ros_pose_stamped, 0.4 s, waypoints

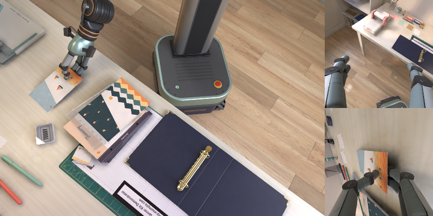R 358 -598 775, 43 -49 -76, -50 57 -66, 0, tips 0 -8 144, 12 9 147, -12 8 146. L 633 247 1048, 63 -27 -73, -25 -96 14, 126, tips 0 75 145, 12 -74 147, -12 -74 147. Camera 847 -443 1552, -40 15 -90, 13 98 11
right_pose: {position: {x: 0.3580, y: -0.5975, z: 0.7749}, orientation: {x: -0.333, y: 0.876, z: -0.327, w: 0.124}}
right_gripper: {position: 0.0000}
right_thumb: {thumb_x: 0.0000, thumb_y: -0.0075, thumb_z: 0.1442}
right_index: {index_x: 0.0115, index_y: 0.0085, index_z: 0.1465}
right_middle: {middle_x: -0.0115, middle_y: 0.0085, middle_z: 0.1465}
left_pose: {position: {x: 0.6325, y: 0.2466, z: 1.0484}, orientation: {x: 0.926, y: -0.094, z: 0.349, w: 0.109}}
left_gripper: {position: 0.1261}
left_thumb: {thumb_x: 0.0000, thumb_y: 0.0752, thumb_z: 0.1454}
left_index: {index_x: 0.0115, index_y: -0.0741, index_z: 0.1465}
left_middle: {middle_x: -0.0115, middle_y: -0.0741, middle_z: 0.1465}

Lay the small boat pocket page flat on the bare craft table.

right_pose: {position: {x: 0.3609, y: -0.6000, z: 0.7781}, orientation: {x: -0.333, y: 0.878, z: -0.322, w: 0.124}}
right_gripper: {position: 0.0007}
right_thumb: {thumb_x: 0.0000, thumb_y: -0.0088, thumb_z: 0.1443}
right_index: {index_x: 0.0115, index_y: 0.0105, index_z: 0.1465}
right_middle: {middle_x: -0.0115, middle_y: 0.0103, middle_z: 0.1467}
left_pose: {position: {x: 0.6326, y: 0.2464, z: 1.0483}, orientation: {x: 0.926, y: -0.094, z: 0.349, w: 0.109}}
